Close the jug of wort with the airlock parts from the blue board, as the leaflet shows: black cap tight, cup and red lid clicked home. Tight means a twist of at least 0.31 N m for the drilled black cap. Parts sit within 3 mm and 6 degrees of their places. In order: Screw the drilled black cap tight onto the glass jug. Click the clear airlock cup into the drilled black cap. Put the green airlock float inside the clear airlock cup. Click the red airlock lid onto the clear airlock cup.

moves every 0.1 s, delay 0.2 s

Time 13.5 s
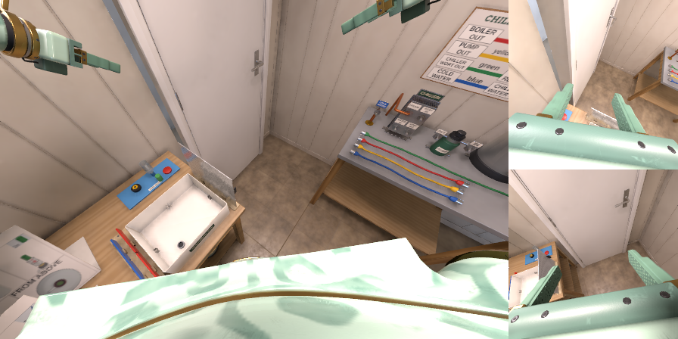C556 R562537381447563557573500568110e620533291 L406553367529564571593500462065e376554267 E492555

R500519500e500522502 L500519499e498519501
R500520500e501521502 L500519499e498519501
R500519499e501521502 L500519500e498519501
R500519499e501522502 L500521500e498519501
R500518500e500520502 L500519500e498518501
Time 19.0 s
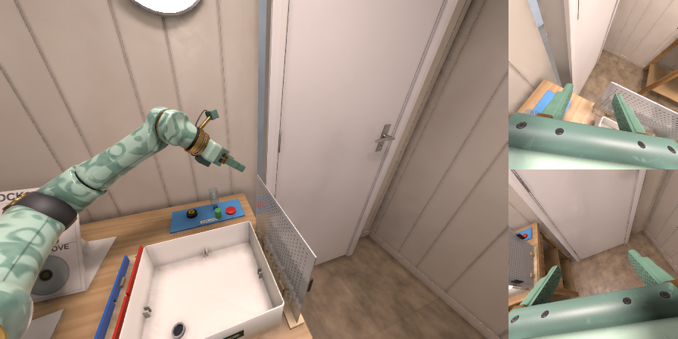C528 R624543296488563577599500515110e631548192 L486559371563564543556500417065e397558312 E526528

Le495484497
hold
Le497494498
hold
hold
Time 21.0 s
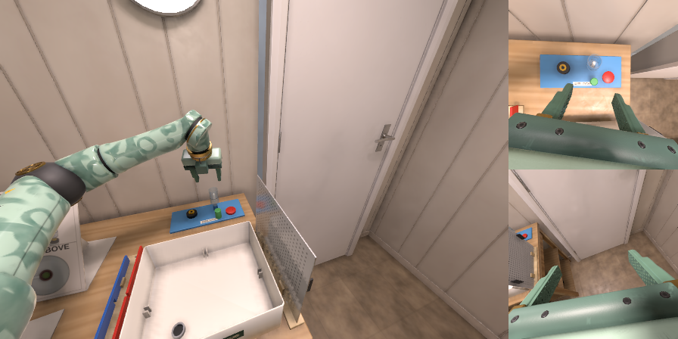C528 R624543296488563577599500515110e631548192 L458580380493593537598499519065e404546318 E526528

L472536508489466493500
L473538509490466492500
L474536510492468491500
L477533509494471492500
L484525507497479494500
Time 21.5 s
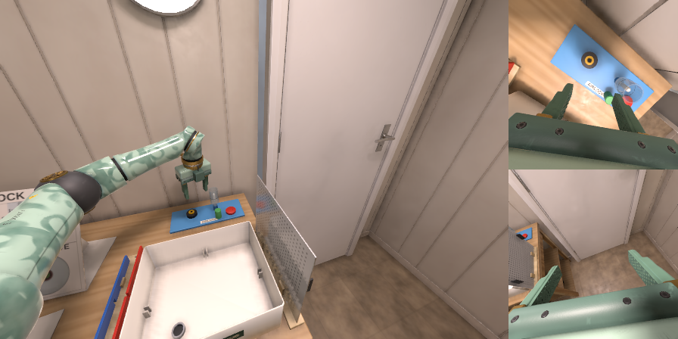C528 R624543296488563577599500515110e631548192 L444597384489599511572500569065e408553320 E526528

L490516505499486496500
L494507502500493498500
L498501500500498499500
hold
L500499500
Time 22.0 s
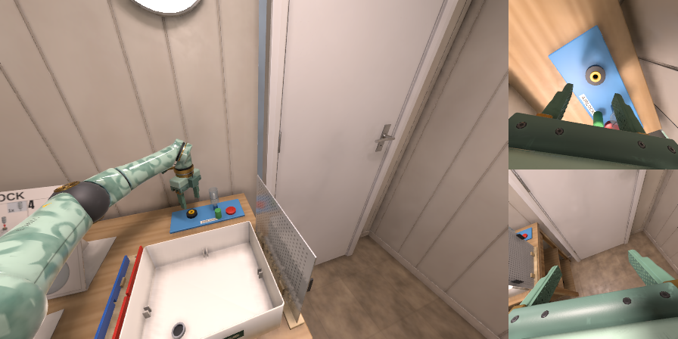C528 R624543296488563577599500515110e631548192 L435611387500600500538500593065e409558320 E526528

L499501500
L498507501
L496515503
L496524503
L496529503
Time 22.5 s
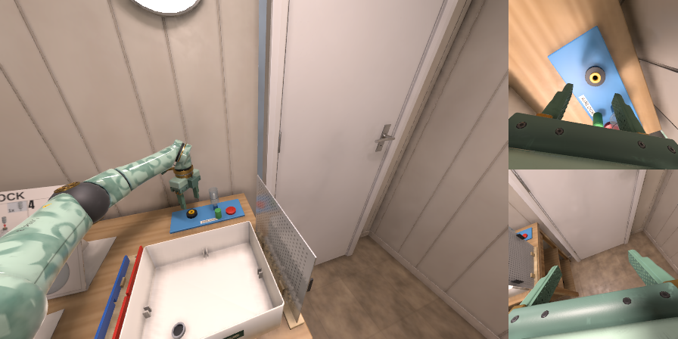C528 R624543296488563577599500515110e631548192 L435612388500600500538500592065e409559320 E526528

L498527501
L499522500
L500517499
L500511500
hold
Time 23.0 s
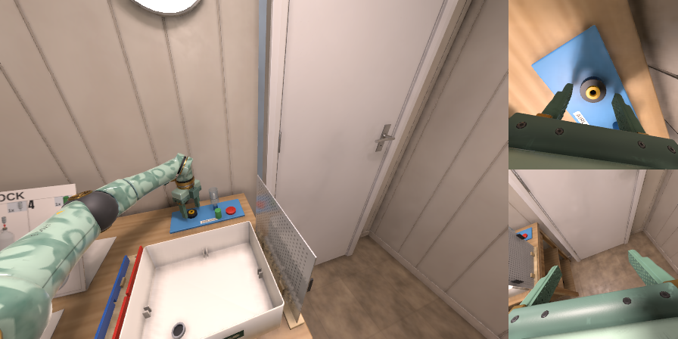C528 R624543296488563577599500515110e631548192 L433625389500600500538500592065e412565320 E526528

hold
L499499499
L499500499500500500466
hold
L500499500
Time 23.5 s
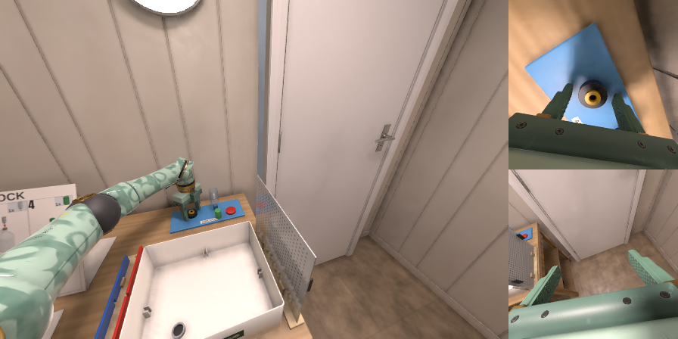C528 R624543296488563577599500515110e631548192 L433628389500600500538500592065e413566320 E526528

L500499500
hold
hold
L500488500
L501476499
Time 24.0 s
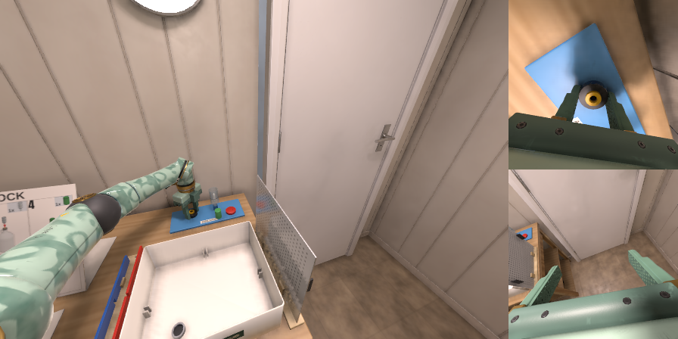C528 R624543296488563577599500515110e631548192 L433628389500600500538500592042e413566320 E526528

L508467494500497500500
L518464489500494500500
L529463483500491500500
L538466478499489500500
L542468475499488500500
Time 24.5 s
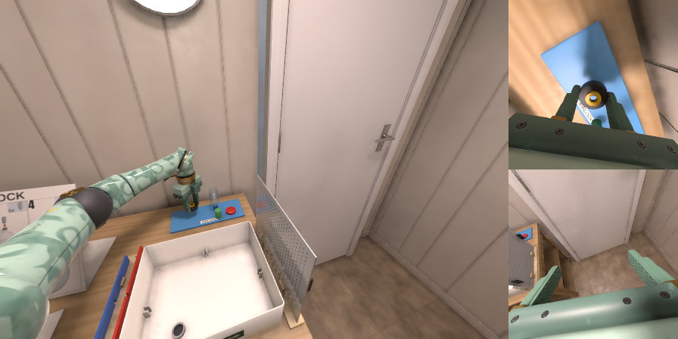C528 R624543296488563577599500515110e631548192 L437616387500600501534500594042e410561320 E526528

L543468474499488500500
L541467475499488499500
L540465475499488499500
L538464475499489500500e514482508
L537462476499489500500e515476508
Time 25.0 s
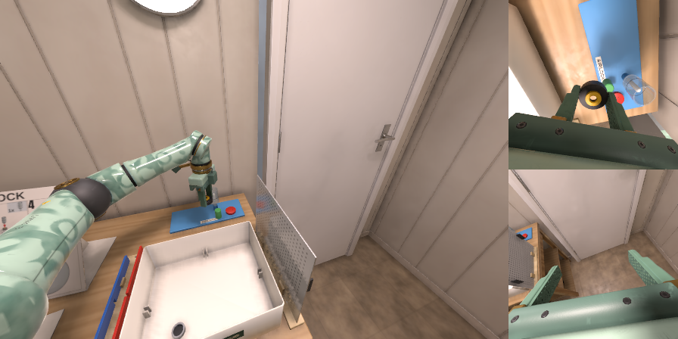C528 R624543296488563577599500515110e631548192 L458599375500600501513499599042e411556321 E526528

L536459477500489500500e518473508
L535459477500490500500e520471507
L535460478499490500500e521470505
L536461480499489500500e527469505
L540463482500487500500e532471504
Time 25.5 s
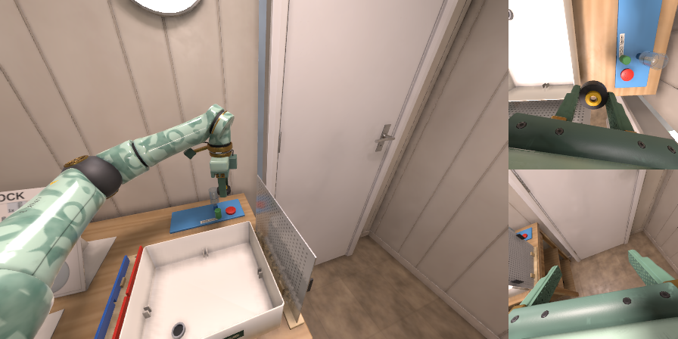C528 R624543296488563577599500515110e631548192 L477578363500600501493499600042e419544325 E526528

L544466484500486500500e538474503
L546472489500485499500e542480502
L546478493500484499500e543480499
L537485496500487500500e536486497
L525490498501492500500e525492497
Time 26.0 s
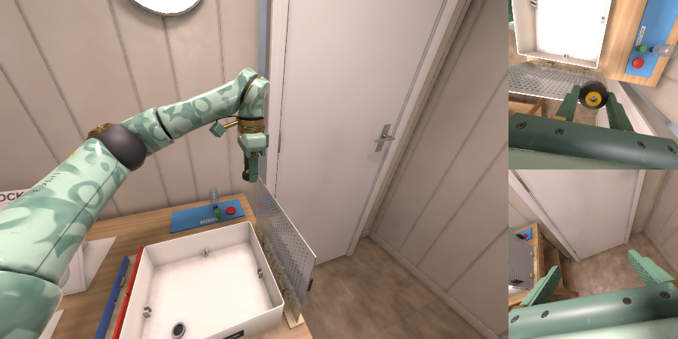C528 R624543296488563577599500515110e631548192 L497561354499600500471500596042e437529327 E526528

L512495499501496499500e512498499
Le502500500
hold
hold
hold
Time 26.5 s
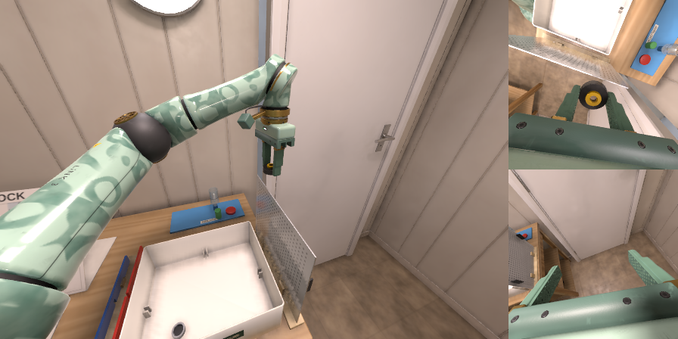C528 R624543296488563577599500515110e631548192 L511555353500600500456500590042e449525326 E526528

B498505506
B494513517
B488522529
B483530539
L497499499 B480536548
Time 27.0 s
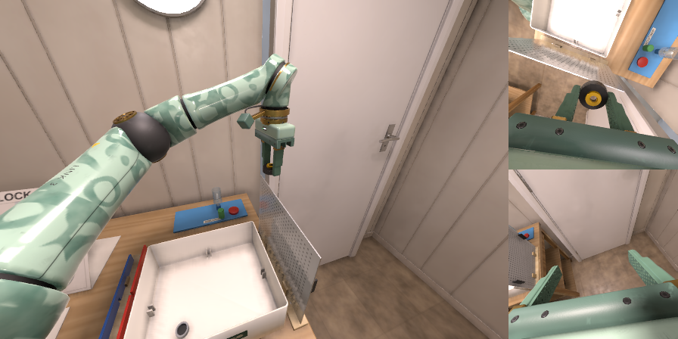C528 R624544296488563577599500515110e630548192 L511555353499600500456499590042e447525326 E526528

B477542556
B474546561
B473548564
B473548565
B473547563
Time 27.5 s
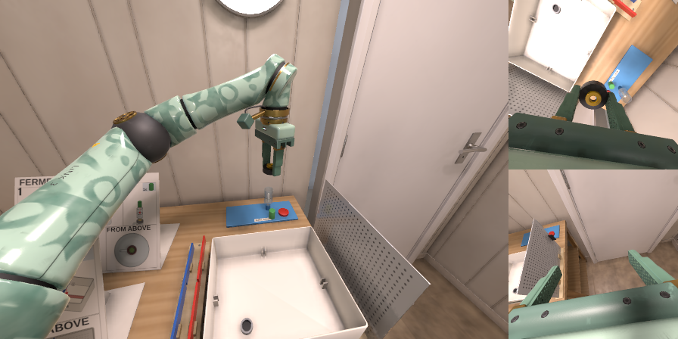C528 R624543296488563577599500515110e630547192 L511555353500600500456500590042e448525325 E526528

B475544558
B479539551
B483532542
B487523531
B492515520
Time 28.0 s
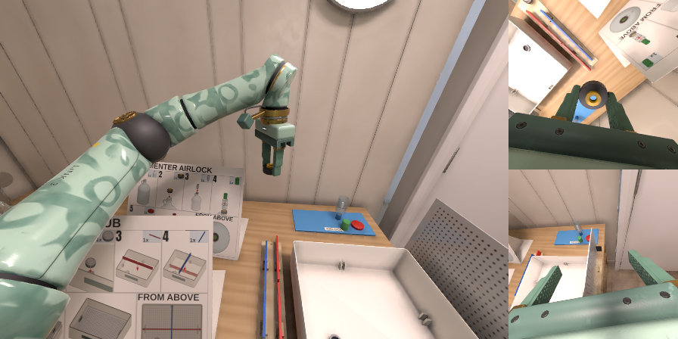C528 R624543295488563577599500515110e631548192 L511555353500600500456500590042e449525325 E526528

B497508509
B500509510
B501518522
B501531536
B500542549
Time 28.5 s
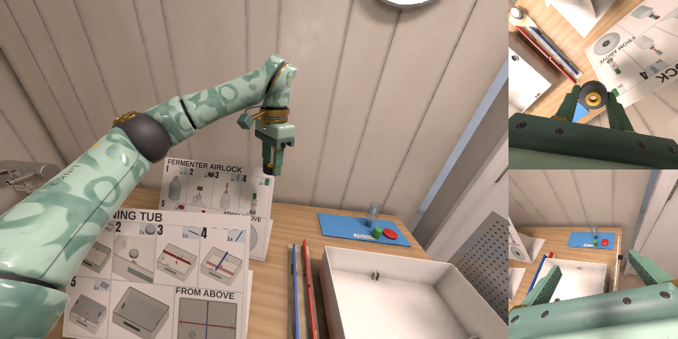C528 R624543295488563577599500515110e630548193 L511555353500600500456500590042e447525326 E526528

B500550559
B499557567
B499561572
B499563574
B499561571
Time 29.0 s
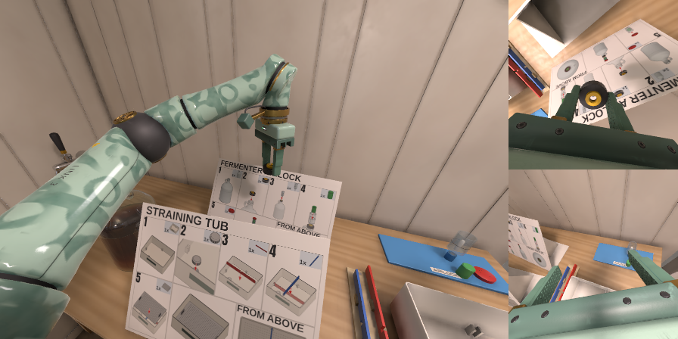C528 R624543296488563577599500515110e630548192 L511555353500600500456500590042e448525325 E526528

B499555565
B500547556
B500538545
B500527531
B500513515
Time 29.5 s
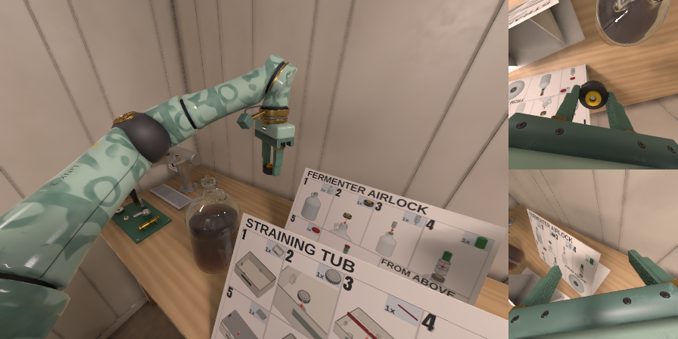C528 R624543295488563577599500515110e631548192 L511555353500600500456500590042e449525325 E526528

L503498497500500501500
hold
hold
hold
hold
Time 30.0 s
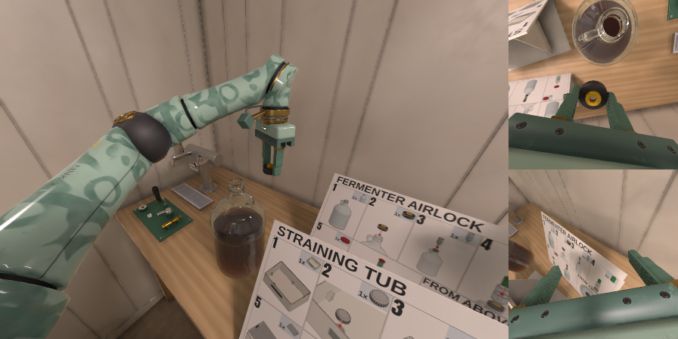C528 R624543296488563577599500515110e630548192 L511555353499600500456500590042e448525326 E526528

hold
hold
hold
L492497497500501500500
L484494493
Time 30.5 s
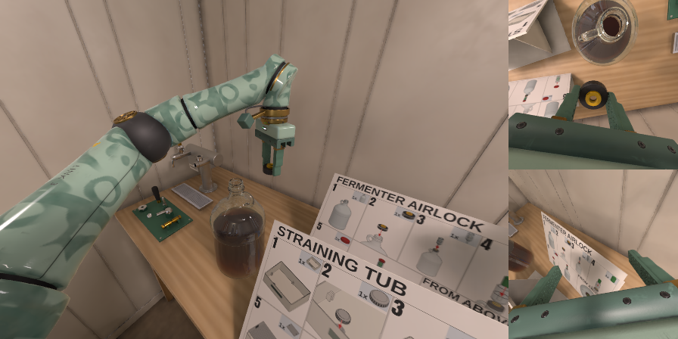C528 R624543296488563577599500515110e631548192 L511555353500600500456500590042e449525326 E526528

L476490490500502500500
L472489489500503500500
L476491491
L483493493499501500500
hold
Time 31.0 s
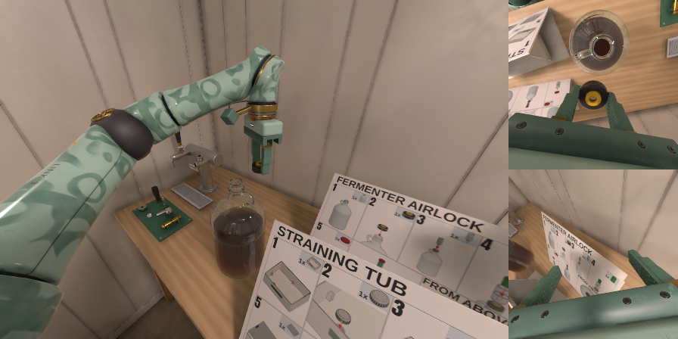C528 R624543295488563577599500515110e631548192 L504552350500600500458500591042e439523325 E526528

hold
hold
L491499496
L483500491
L478503489
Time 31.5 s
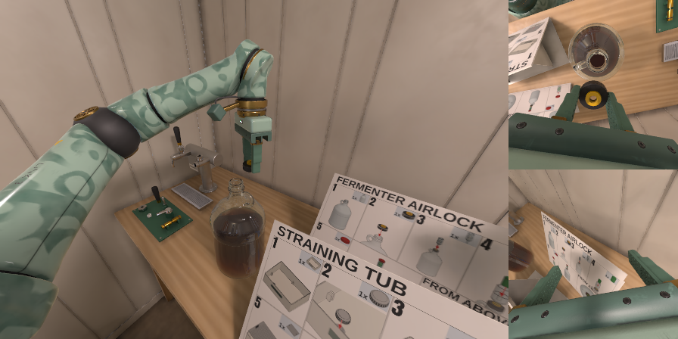C528 R624543295488563577599500515110e631548192 L498550348500600500459500591042e435523324 E526528

L478507489500500500500
L485513492
L493517496
L498516499
L499511499
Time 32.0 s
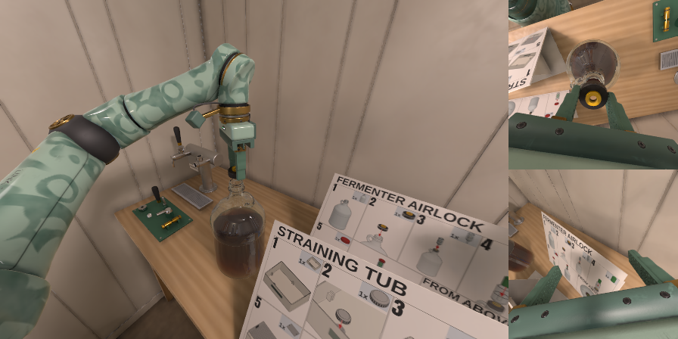C528 R624543295488563577599500515110e631548192 L489553343501600500459500591042e424526324 E526528

L500505499
hold
hold
hold
L499502500500516500500
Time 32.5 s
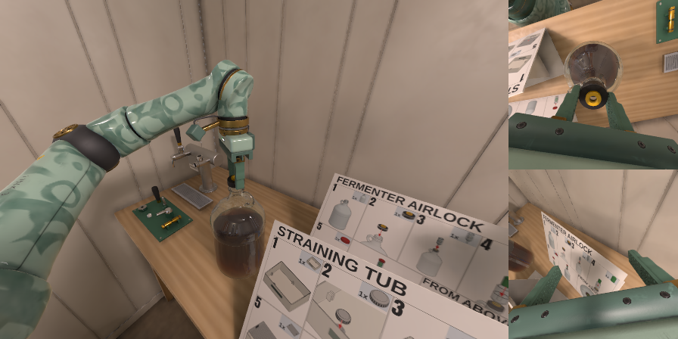C528 R624543295488563577599500515110e631548192 L488559343500600500460500591042e423530324 E526528

L499503500500533500500
L499503500500546500500
L499503500500556500500
L499503500500560500500
L499503501500560500500
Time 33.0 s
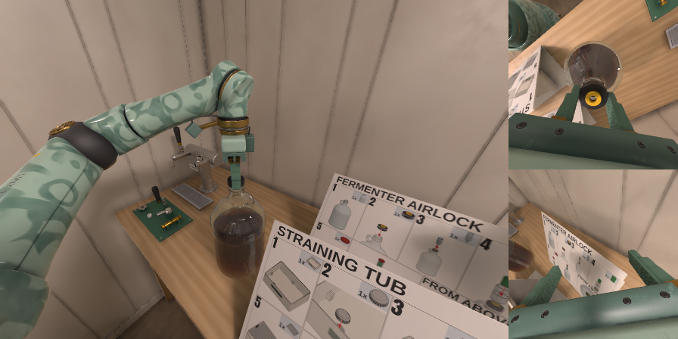C528 R624543296488563577599500515110e631548192 L488559343500600500499500600042e423528324 E526528

L499503501500561499500
L499503501500561499500
L499503501500561500500
L499503501499562499500
L500503502499560499500
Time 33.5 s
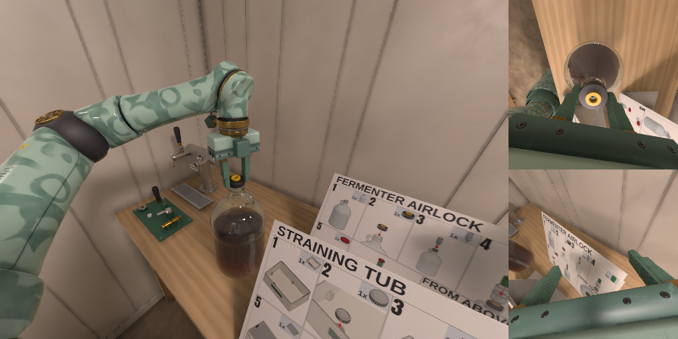C528 R624543296488563577599500515110e631548192 L488559343500600500589500545042e422523322 E526528

L500504502499560499500
L500504502499562499500
L501504502499561499500
L501504501499561499500
L501504501499561499500
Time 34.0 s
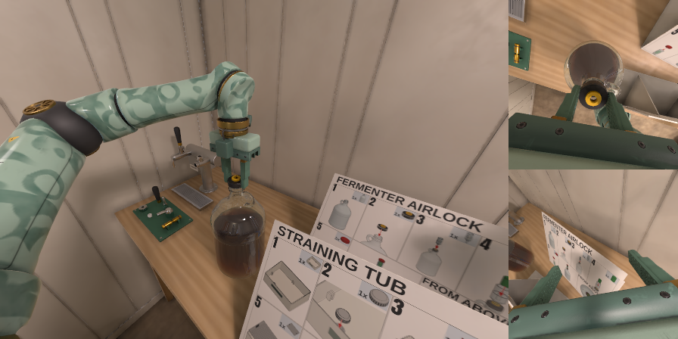C528 R624543296488563577599500515110e631548192 L488559343500600501579501439042e421520321 E526528

L501504501498561500500
L501504501498561500500
L501504500498561500500
L502504500498561500500
L502504500498562500500
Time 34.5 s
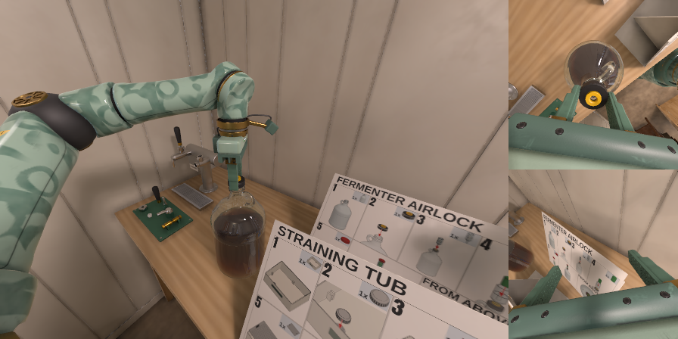C528 R624543296488563577599500515110e631548192 L488559343500600501480501402042e421517319 E526528

L501504499498557500500
L501504499498536501500
L501503499498514501500
hold
hold
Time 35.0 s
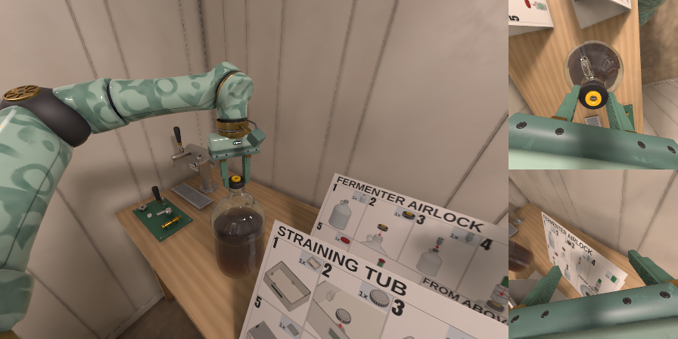C528 R624543296488563577599500515110e631548192 L488559343501600501409501458042e421515318 E526528

L501504499499517501500
L501505499499532501500
L501505499498524501500
L501505499499510501500
L501505499499502501500
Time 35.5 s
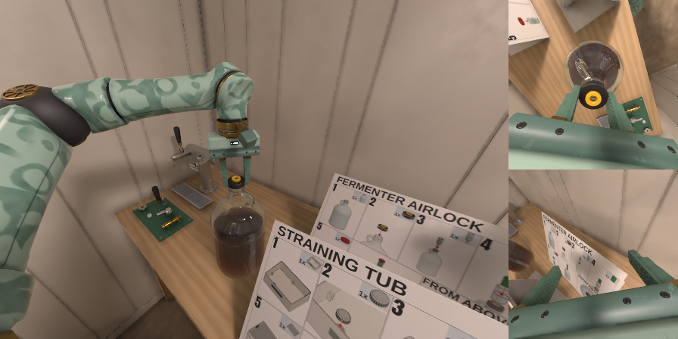C528 R624543296488563577599500515110e631548192 L488559343501600501402501478042e421514318 E526528

hold
L501504499499500501516
L501502499
L501500499499498501500
L500497499500485501500
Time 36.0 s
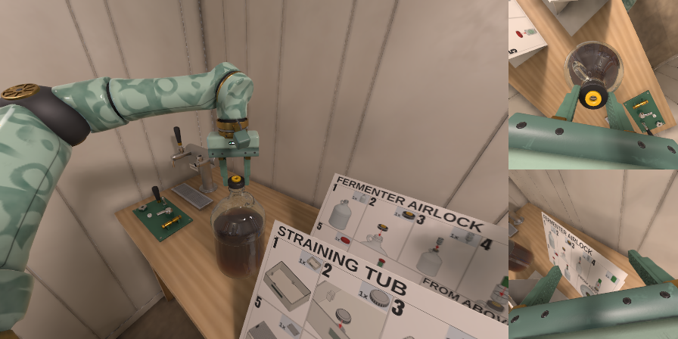C528 R624543296488563577599500515110e631548192 L488560343501600501400501493044e421514318 E526528

L499498499500470501500
L499500500500456500500
L500500500500446500500
L500499500500442500500
L499499500500441501500
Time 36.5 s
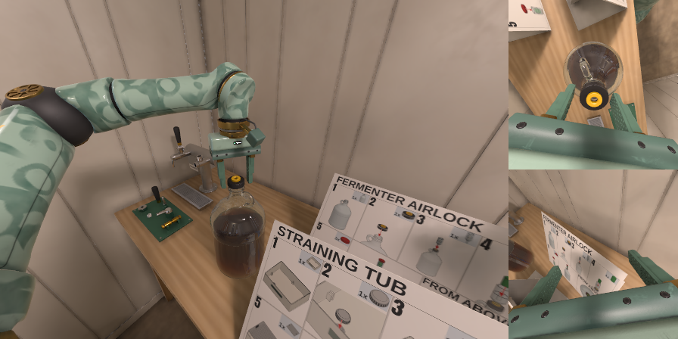C528 R624543295488563577599500515110e631548192 L488560343500600500411500454058e421515318 E526528

L499500499500442500500
L500500500501442500500
L500500500500442501500
L499499500500441501500
L499500499501441500500
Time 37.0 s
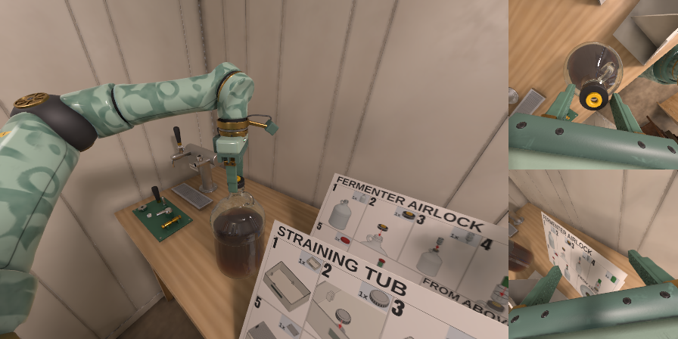C528 R624543295488563577599500515110e631548192 L488560343500600500498500400058e421517319 E526528

L499500499501441500500
L500499499500442500500
L500500500500442501500
L500500500500441501500
L499500499500441500500
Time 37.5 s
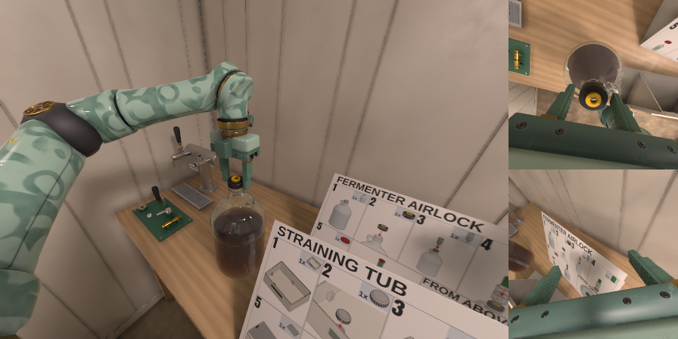C528 R624543295488563577599500515110e631548192 L488559343500600500588500452058e421521321 E526528

L499499499500442500500
L499500499500442501500
L500500499500442501500
L500500499500441501500
L500499500500441500500
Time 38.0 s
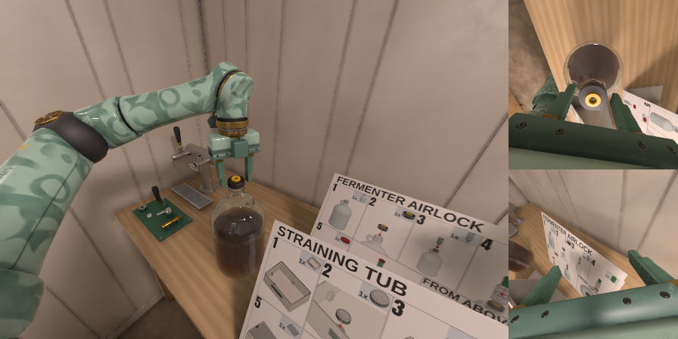C528 R624543295488563577599500515110e631548192 L488559343500600500583500556058e422524322 E526528

L500499500500442500500
L500500499500441501500
L500500499500445501500
L500500499500466500500
L499500500500488500500
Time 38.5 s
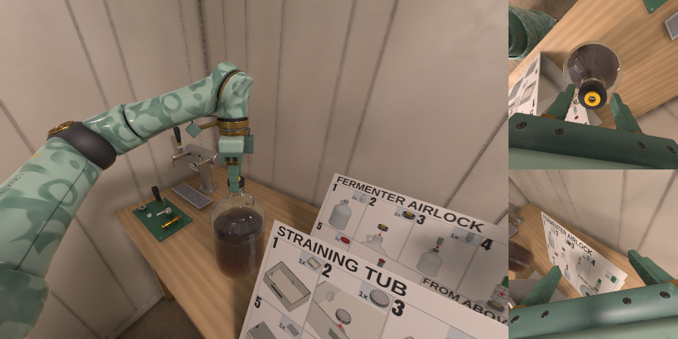C528 R624543295488563577599500515110e631548192 L488559343500600500500500600058e423529324 E526528

L499499500
L500499499500500500500
hold
hold
hold
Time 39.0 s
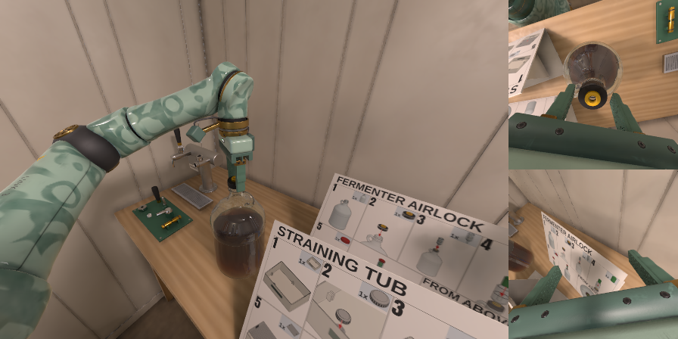C528 R624543295488563577599500515110e631548192 L488559343500600500459500591058e423530324 E526528

hold
hold
L499499499
hold
hold
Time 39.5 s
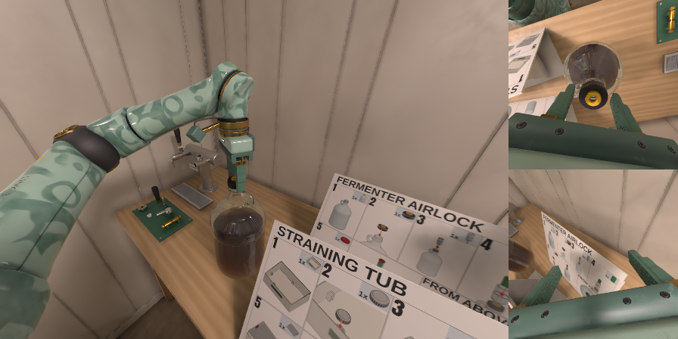C528 R624543295488563577599500515110e631548192 L488559343500600500460500591058e423530324 E526528

hold
L500499500500500500496
hold
hold
hold
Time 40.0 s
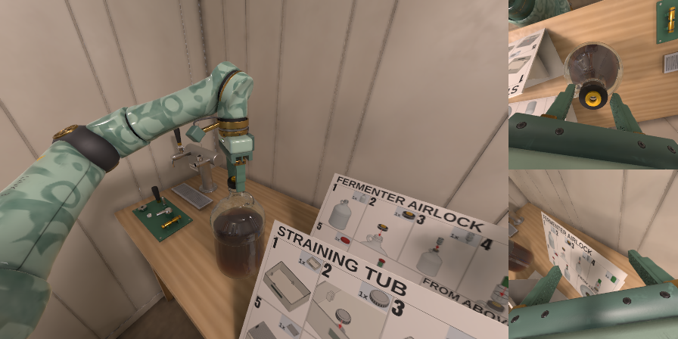C528 R624543295488563577599500515110e631548192 L488559343500600500460500591058e423530324 E526528

hold
hold
L500500500500500500477
hold
hold
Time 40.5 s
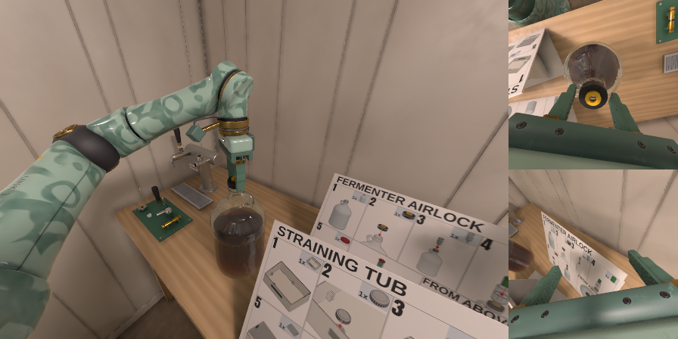C528 R624543295488563577599500515110e631548192 L488559343500600500460500591054e423530324 E526528

hold
L499501500501508500500
L499503500501522500500
L499505500500536500500
L500505500500548500500
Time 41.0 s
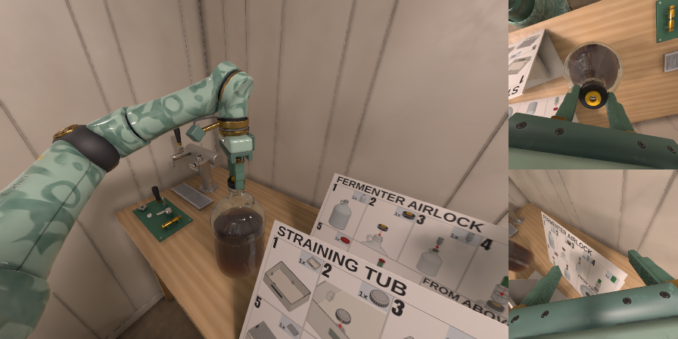C528 R624543296488563577599500515110e631548192 L488559343500600500464500593043e423530324 E526528

L500505500500554500500
L500505500500557499500
L499505500500557499500
L499505500500557499500
L500505500500556499500
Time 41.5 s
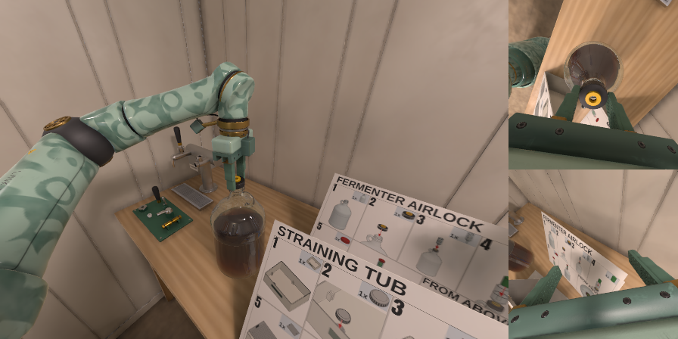C528 R624543296488563577599500515110e631548192 L488559343500600500546500589043e422526323 E526528

L500505500500557499500
L500505500500558499500
L500505500499557499500
L500505500499556499500
L500505500499557499500
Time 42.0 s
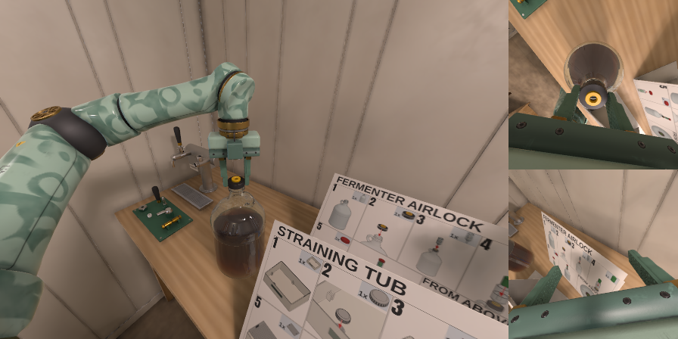C528 R624543296488563577599500515110e631548192 L488560343499600501600501504043e422522322 E526528

L500505500499558499500
L500505500498557499500
L500505500498557499500
L500505500498557499500
L500505500498557500500
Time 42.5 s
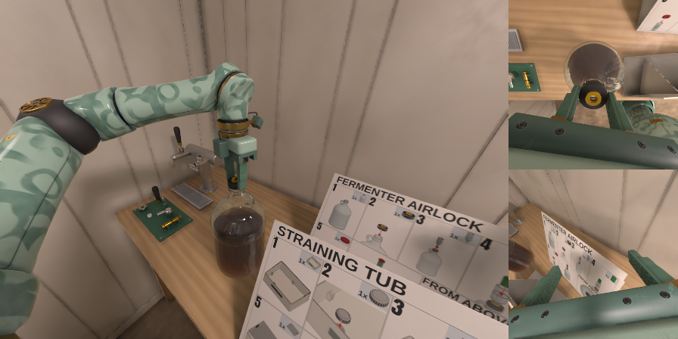C528 R624543296488563577599500515110e631548192 L488560343500600501554501416043e421519320 E526528

L500505500498557500500
L500505500498555500500
L500505499498549500500
L500505499498536501500
L500505499498519501500
